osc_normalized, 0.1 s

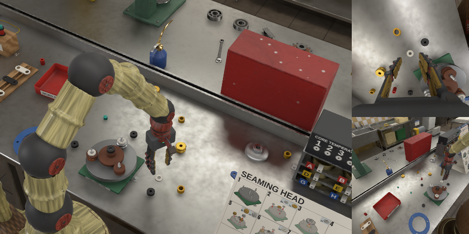R 486 13 92, 0 0 -100, -96 29 0, 54. Base. Camera -287 -689 1467, 52 44 -73, 68 -73 5

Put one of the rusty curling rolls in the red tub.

[-0.050, 0.046, 0.101, 0.000, 0.000, 0.000, 0.19, 0.000, 0.000, 0.000]
